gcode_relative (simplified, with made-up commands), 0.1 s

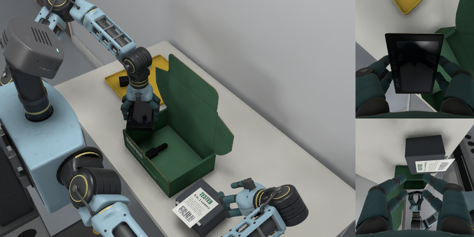R 377 -390 163, 0 69 -72, -100 0 0, 29, tips 19 -23 131, 19 23 131, -19 23 131, -19 -23 131. L 371 47 128, 0 1 -100, 79 -62 -1, 82, tips 19 48 131, 19 -50 131, -19 -50 132, -19 48 131. Base. Camera -68 -738 1020, 42 56 -72, 80 -60 1

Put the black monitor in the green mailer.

T2 G91 G1 X1.7 Y-23.8 Z-0.7 A-0.2 B0.2 C5.0 S67.6
